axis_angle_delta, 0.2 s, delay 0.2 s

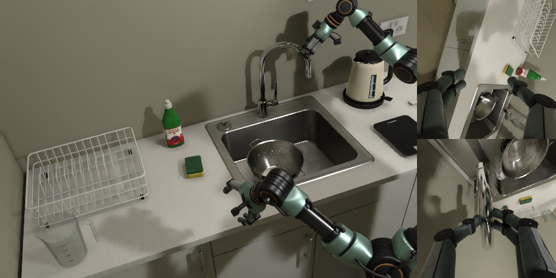R 696 -430 1226, 60 24 -76, -31 95 6, 15, tips 0 -16 144, 12 16 146, -12 15 145. L 665 306 1111, 61 -24 -75, 69 -31 66, 74, tips 0 47 145, 12 -45 146, -12 -45 147. Camera 276 1029 2021, 41 -66 -62, -88 -45 -10

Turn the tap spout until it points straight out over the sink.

right position: -0.4 1.6 0.2; rotation: 0.01 0.02 -1.00 5.6; gripper: 0.0; thumb: 0.0 1.1 -0.4; index: 0.0 -1.0 -0.3; middle: 0.0 -0.7 -0.2
left position: -0.1 0.0 0.0; rotation: -0.87 -0.45 -0.20 0.1; gripper: 7.4; thumb: 0.0 0.0 0.0; index: 0.0 0.0 0.0; middle: 0.0 0.0 0.0
